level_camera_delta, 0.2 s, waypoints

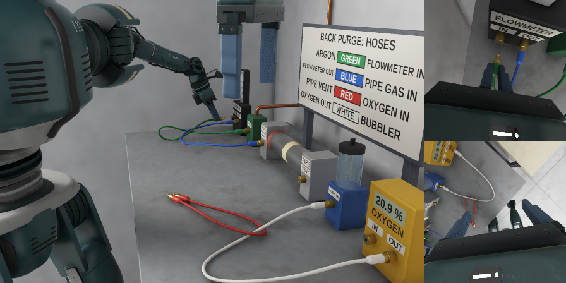R 51 87 528, 0 100 0, -46 0 -89, 110. L 13 379 1469, 41 91 9, 23 -1 -97, 13. Base. Camera 1288, 0 31 95, 100 0 0

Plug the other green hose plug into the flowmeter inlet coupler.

R500500500 L504503501500499500487 B500500500
